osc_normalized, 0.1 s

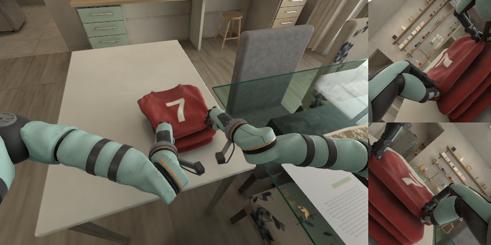R 521 -151 86, 48 13 -87, 82 29 50, 1, tips 11 28 105, 18 40 105, 3 43 106. L 483 -12 86, 49 -1 -87, -87 -5 -49, 0, tips 14 -31 105, 19 -42 106, 3 -41 105. Base. Head -8 38. Camera 190 -13 504, 63 -11 -77, -14 -99 3

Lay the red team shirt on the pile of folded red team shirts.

[-0.011, -0.001, 0.003, 0.000, 0.000, 0.000, 1.00, 0.000, 0.000, 0.000, 0.000, 0.000, 0.000, 0.000, 0.000, 0.000, -0.008, -0.001, -0.001, 0.000, 0.000, 0.000, 1.00, 0.000, 0.000, 0.000, 0.000, 0.000, 0.000, 0.000, 0.000, 0.000, 0.000, 0.000, 0.000, 0.000, 0.000]
